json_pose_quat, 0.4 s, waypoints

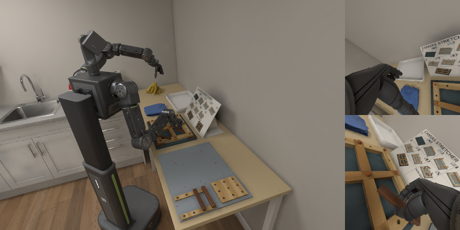R 416 -300 912, -1 0 -100, 98 -20 -1, 16, tips 13 25 104, 19 54 105, 5 54 105, -8 36 47, -18 35 43. L 550 -91 1277, 0 0 -100, -100 0 0, 81, tips 13 10 103, 18 -89 104, 3 -90 105, -11 -90 102, -24 -88 86. Base. Camera -592 -925 1682, 73 48 -48, 50 -86 -8
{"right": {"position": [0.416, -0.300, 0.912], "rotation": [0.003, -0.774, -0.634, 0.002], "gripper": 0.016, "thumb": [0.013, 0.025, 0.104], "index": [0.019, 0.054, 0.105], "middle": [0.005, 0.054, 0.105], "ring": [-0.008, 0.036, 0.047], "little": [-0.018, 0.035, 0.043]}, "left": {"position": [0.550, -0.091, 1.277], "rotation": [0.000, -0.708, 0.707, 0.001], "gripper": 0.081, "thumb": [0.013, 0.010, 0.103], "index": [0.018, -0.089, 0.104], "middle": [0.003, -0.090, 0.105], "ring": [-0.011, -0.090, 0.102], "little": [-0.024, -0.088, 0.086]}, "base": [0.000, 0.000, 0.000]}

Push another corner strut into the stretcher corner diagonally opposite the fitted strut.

{"right": {"position": [0.556, -0.203, 0.912], "rotation": [0.001, -0.721, -0.693, -0.001], "gripper": 0.001, "thumb": [0.014, 0.035, 0.101], "index": [0.019, 0.048, 0.104], "middle": [0.005, 0.049, 0.103], "ring": [-0.008, 0.035, 0.047], "little": [-0.018, 0.034, 0.044]}, "left": {"rotation": [-0.001, -0.707, 0.707, 0.002]}}
